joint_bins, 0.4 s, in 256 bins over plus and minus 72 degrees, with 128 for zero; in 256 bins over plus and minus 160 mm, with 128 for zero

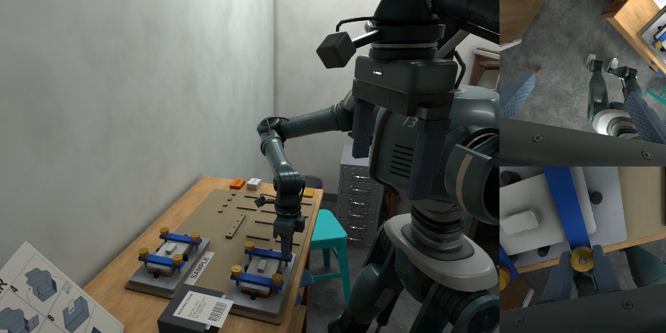R joints 70 37 -97 121 -113 83 -62, 327 -103 76, 0 0 -100, -52 -86 0, 25. L joints 151 60 -110 104 -52 115 -133, 331 302 495, 0 0 -100, 0 -100 0, 110. Torso joints 464. Base. Camera 549 628 649, -16 -91 -39, -98 18 -3

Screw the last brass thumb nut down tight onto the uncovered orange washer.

121 128 134 128 124 133 195 45 128 128 128 128 128 128 128 255 128 128 128 128
